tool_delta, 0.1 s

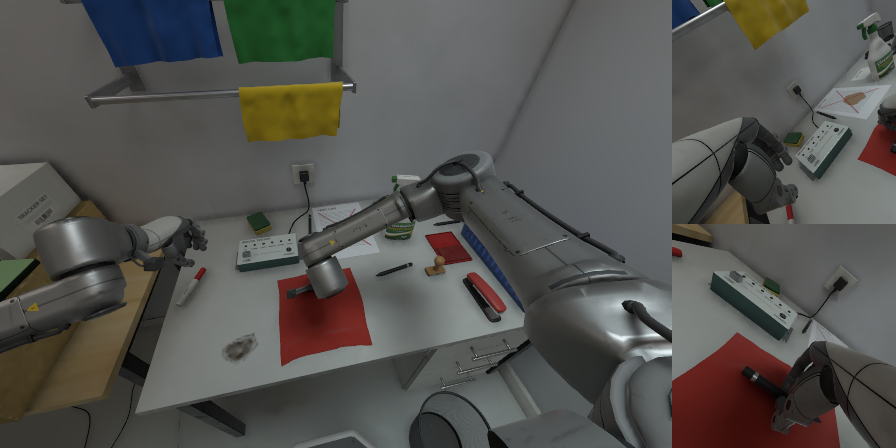R -55 667 418, 1 100 -1, -20 1 98, 0, tips 18 40 123, 19 64 124, 7 48 70, -11 46 62. L -335 450 377, 2 98 17, -14 18 -97, 26, tips 15 -29 134, 25 -72 135, 7 -72 135, -11 -72 131. Base. Head -11 43. Camera 1413, 0 68 73, 100 0 0

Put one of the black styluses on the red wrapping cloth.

R500501509500500500500t500506498i501495498m500500500r500500500 L499500500500500500501t500501500i500500500r500500500 B500500500
